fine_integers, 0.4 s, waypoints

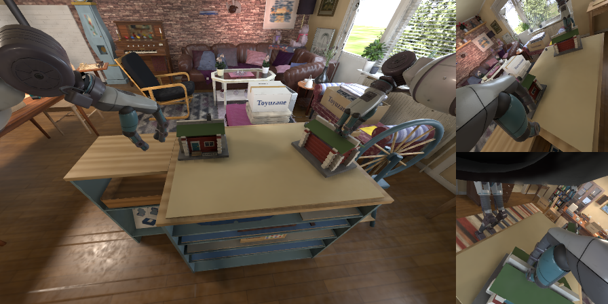R 691 -551 1045, 2 0 -100, -24 97 0, 7, tips 21 44 153, 29 71 155, 6 71 154. L 601 176 1132, 0 0 -100, -76 65 0, 31, tips 21 -32 153, 30 -83 155, 6 -83 155. Base. Head -6 42. Camera 213 -9 1416, 74 -8 -67, -11 -99 0
69063,-55100,104509,-3738,31014,21,675,2117,4389,15284,2917,7064,15465,633,7144,15426,60125,17561,113249,-13154,28528,3,3054,2101,-3220,15310,3020,-8322,15492,605,-8308,15476,0,0,0,-1059,7349

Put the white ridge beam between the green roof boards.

69061,-55095,104221,-3604,31025,-124,0,2279,5621,14924,2904,6169,15154,617,6609,15197,60113,17569,113258,-13155,28527,6,3068,2118,-3165,15302,3023,-8327,15490,603,-8295,15470,-8,-7,-4,-1062,7348
